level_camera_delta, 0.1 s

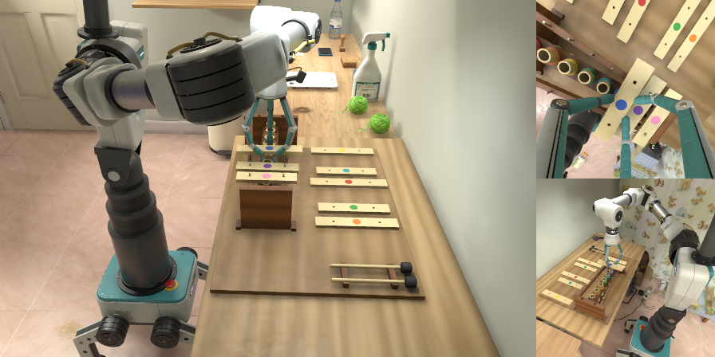R 5 533 886, 0 100 -1, -3 -1 -100, 37, tips 0 -28 199, 20 12 198, -20 12 198. Base. Camera 699, 0 57 82, 100 0 0

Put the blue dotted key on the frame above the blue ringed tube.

R496502502500500501485t500510498i499494499m500493499 B500500500
